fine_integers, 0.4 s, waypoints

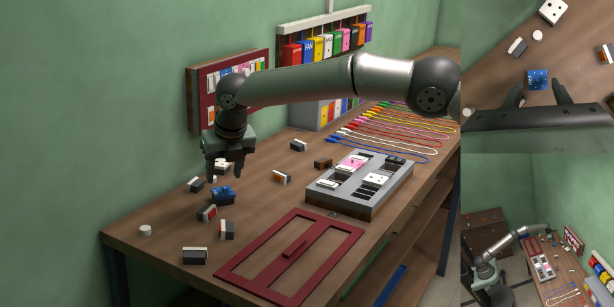R 802 113 74, 28 -19 -94, -56 -83 0, 54. Base. Camera 199 909 546, 55 -74 -39, -81 -59 -1
80224,11262,7416,28708,-8724,5003,5443,0,0,0

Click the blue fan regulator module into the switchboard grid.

80731,10855,3470,28684,-8751,5169,5843,-1,-25,0
